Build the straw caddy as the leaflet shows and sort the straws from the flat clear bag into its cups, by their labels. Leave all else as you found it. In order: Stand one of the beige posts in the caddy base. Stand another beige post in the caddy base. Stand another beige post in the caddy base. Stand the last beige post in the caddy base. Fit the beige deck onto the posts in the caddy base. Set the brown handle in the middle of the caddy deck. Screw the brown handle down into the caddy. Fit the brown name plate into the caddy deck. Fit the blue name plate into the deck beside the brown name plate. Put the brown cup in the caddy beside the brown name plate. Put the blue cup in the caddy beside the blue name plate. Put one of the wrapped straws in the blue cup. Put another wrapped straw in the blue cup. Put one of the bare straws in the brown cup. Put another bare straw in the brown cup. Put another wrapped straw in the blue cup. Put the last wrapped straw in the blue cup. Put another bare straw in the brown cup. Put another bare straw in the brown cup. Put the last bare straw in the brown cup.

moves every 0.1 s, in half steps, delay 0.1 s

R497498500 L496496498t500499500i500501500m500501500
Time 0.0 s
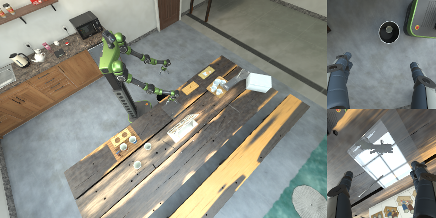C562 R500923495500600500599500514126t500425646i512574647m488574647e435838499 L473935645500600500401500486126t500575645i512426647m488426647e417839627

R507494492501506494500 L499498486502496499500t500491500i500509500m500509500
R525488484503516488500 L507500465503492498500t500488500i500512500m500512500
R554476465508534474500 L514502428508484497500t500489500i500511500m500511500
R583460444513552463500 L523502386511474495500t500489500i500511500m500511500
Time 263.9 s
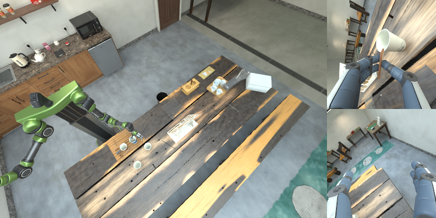C562 R189755192537551423409537481126t500425646i512574647m488574647e166809270 L405916370574553458443582503000t500506644i512492646m488491646e293882423

L546510627471396538500
L536508627471396538500
L528504630471396538500
L520498632470396540500
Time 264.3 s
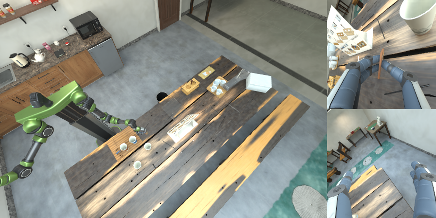C562 R189755192537551423409537481126t500425646i512574647m488574647e166809270 L413918391575565493439565455000t500506644i512492646m488491646e299881423

L514492634468396538500
L506484637467396539500
L500480639466396538500
L492474642466398538500
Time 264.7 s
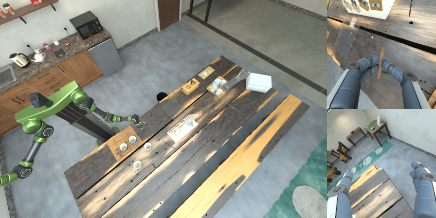C562 R189755192537551423409537481126t500425646i512574647m488574647e166809270 L416918413556581519465543417000t500506644i512492646m488491646e306879424

L487472645466396535500
L482470645468396534500
L478472643468396534500
L474472633468398531500
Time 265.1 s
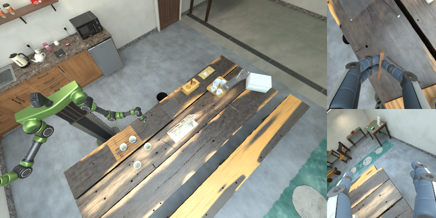C562 R190755192537551423409537481126t500425646i512574647m488574647e166809270 L414914435524594525512523403000t500506644i512492646m488491646e315877430

L474474623471402528500m500518491
L476480597477420522500
L484484569482442516500
L490490540490466510500
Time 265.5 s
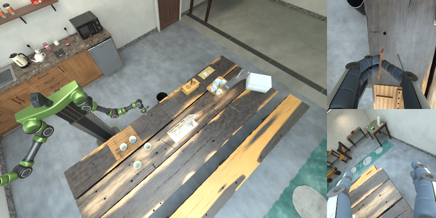C562 R190755192537551422409537481126t500425646i512574647m488574647e166809270 L410910453499599516554514417000t500507644i512492646m488491646e321873438

hold
hold
hold
hold
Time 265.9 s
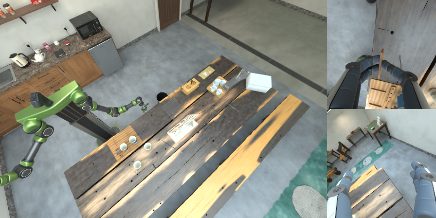C562 R190755192537551422409537481126t500425646i512574647m488574647e166809270 L408909460491599509569513429000t500507644i512492646m488491646e322872440

hold
B500501500
B500505500
B499510500
B499517500
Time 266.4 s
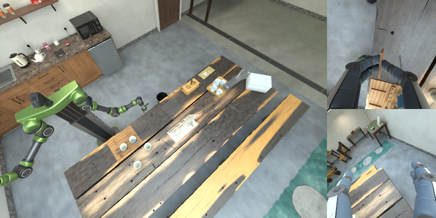C562 R190755192537551423409537481126t500425646i512574647m488574647e166809271 L408909460491599509569513429000t500507644i512492646m488491646e323872441

B499523500
B499529500
Lt500482491i500519490 B498533500
B498538500
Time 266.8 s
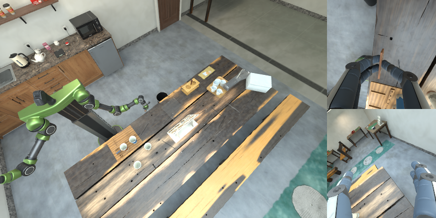C562 R196755198537551423409537481126t500425646i512574647m488574647e173809276 L415909466491599509569513429000t500507644i512492646m488491646e329872447

B498544500
B497549500
B497553501
B497557501
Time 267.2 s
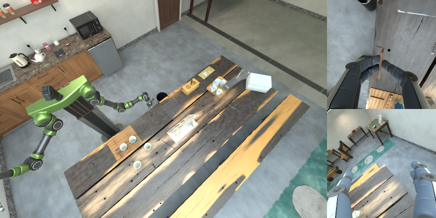C562 R209756209537551423409537481126t500425646i512574647m488574647e186809288 L428908477491599509569513429000t500507644i512492646m488492645e342872458

B497561501
B496564500
B496567500
B496570500
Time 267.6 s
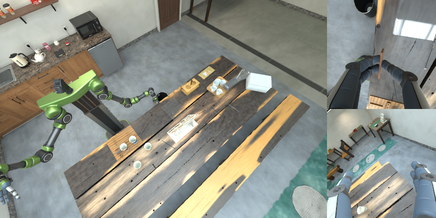C562 R229755226537551423409537481126t500425646i512574647m488574647e205809305 L446909495491599509569513429000t500507644i512492646m488492645e360872475

B496572501
B496574501
B496576500
B496577500
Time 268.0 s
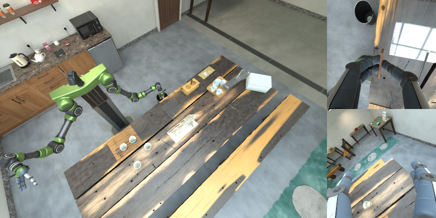C562 R247755243537551423409537480126t500425646i512574647m488574647e227809325 L465909512491599509569513429000t500507644i512492646m488492645e382872495

B496577500
B496577501
B496576501
B496575501
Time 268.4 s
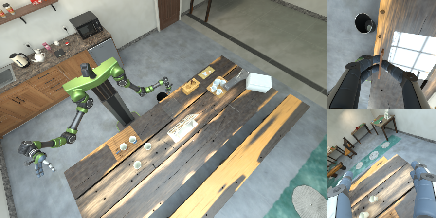C562 R275755268537551423409537480126t500425646i512574647m488574647e250809346 L492909536491599509569513429000t500507644i512492646m488492645e406872517

B496574500
B496573500
B497571500
B497568500
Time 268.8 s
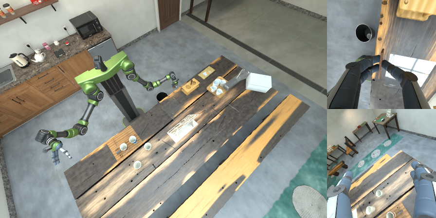C562 R295755286537551423409537480126t500425646i512574647m488574647e273809367 L512909555491599509569513429000t500507644i512492646m488492645e429872538

B497565500
B496561501
B497557501
B497553500
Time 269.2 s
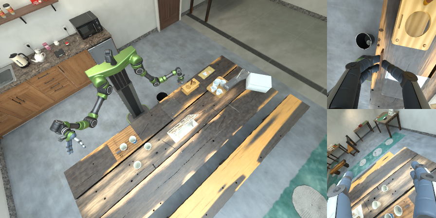C562 R319755307537551423409537480126t500425646i512574647m488574647e294809385 L535909576490599509569513429000t500507644i512492646m488492645e449872556

B497549500
B497544500
B498539501
B498534500
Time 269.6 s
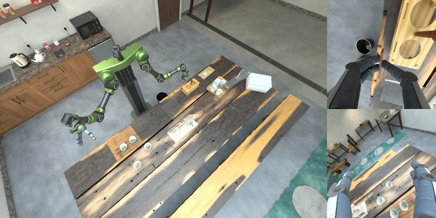C562 R332755319538551423409537480126t500425646i512574647m488574647e309809399 L548909589490599509569513429000t500507644i512492646m488492645e464872570

B499529500
B499524500
B499518500
B499511500
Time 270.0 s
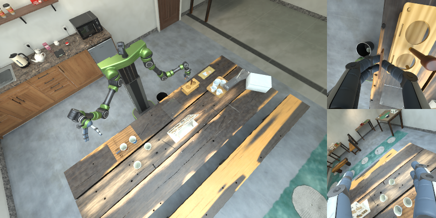C562 R343755329538551423409537480126t500425646i512574647m488574647e318809407 L559909599490599509569513429000t500507644i512492646m488492645e473872578

B500505500
hold
hold
hold
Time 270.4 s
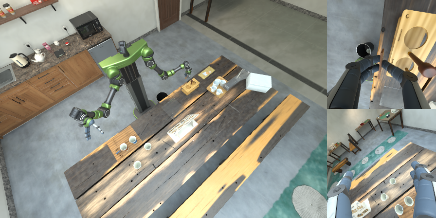C562 R345755331538551423409537480126t500425646i512574647m488574647e321809409 L561909601490599509569513429000t500507644i512492646m488492645e475872580

hold
hold
L521508509
L542516514498498497500
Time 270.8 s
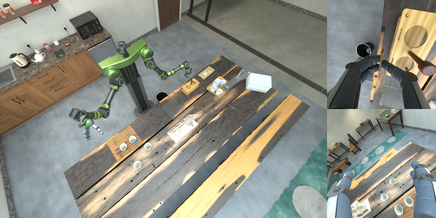C562 R345755330538551423409537480126t500425646i512574647m488574647e320809409 L561909600491599509569513429000t500507644i512492646m488492645e475872580

L576532519496496495500
L594550520
L589566517499500498500
L564572510503506500500
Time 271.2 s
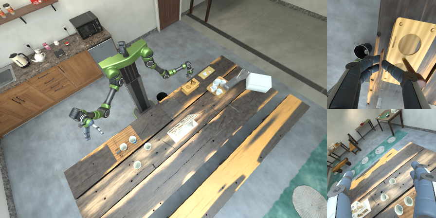C562 R345755331538551423409537480126t500425646i512574647m488574647e321809409 L568912602492599508570511430000t500507644i512492646m488492645e482868583

L535564504
L514546502
L504526502
hold
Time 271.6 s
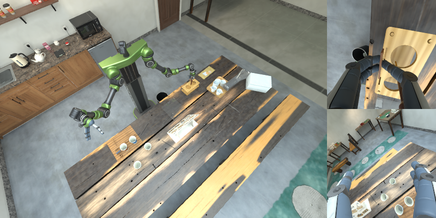C562 R345755331538551423409537480126t500425646i512574647m488574647e320809409 L579924604491599509569513428000t500507644i512492646m488492645e490863584

L498504501
L498502501500500500500
hold
Lt500482491m500519490
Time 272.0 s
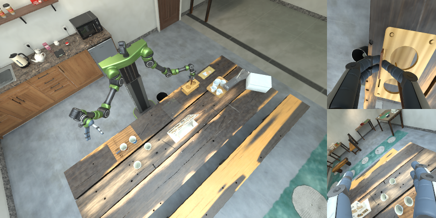C562 R345755331538551423409537480126t500425646i512574647m488574647e320809409 L579925604492599509569512428000t500507644i512492646m488492645e490863584

hold
L498498501
hold
hold
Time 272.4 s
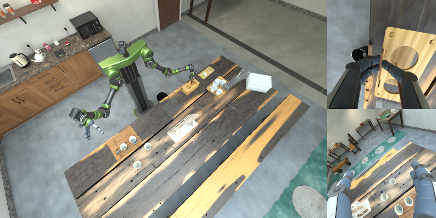C562 R345755331538551423409537480126t500425646i512574647m488574647e320809409 L579925604491599509569512428000t500507644i512492646m488492645e490863584

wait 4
L500500500500502500500
L500504500500504500500
L502508499500506500500
L504512499500508500500
